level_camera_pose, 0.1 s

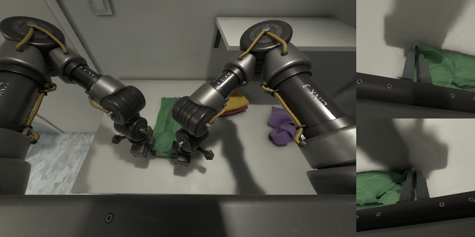R 6 535 184, -16 99 4, -14 2 -99, 6. L -125 535 210, 8 100 1, 14 -2 99, 6. Base. Head 0 54. Camera 573, 0 81 58, 100 0 0
R501634296484599504486502401006 L469634302508600501514498599006 B500500500 E500500

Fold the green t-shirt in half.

R502626299484599504486501401007 L469626306508600500514498599002
